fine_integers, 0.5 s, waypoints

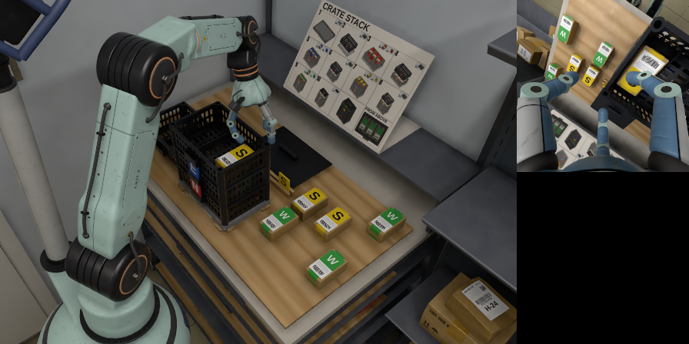R 450 126 312, -1 -31 -95, -2 95 -31, 78, tips 0 -47 147, 40 23 147, -40 24 147. Base. Camera -100 -584 1091, 43 55 -71, 79 -61 0
45035,12559,31152,269,-30922,4872,7758,0,-4743,14698,4026,2308,14696,-4015,2352,14660,0,0,0

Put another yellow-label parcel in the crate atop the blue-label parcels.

53275,1479,17555,223,-31373,1669,7794,0,-4801,14695,4055,2316,14698,-4046,2359,14663,-2,15,0
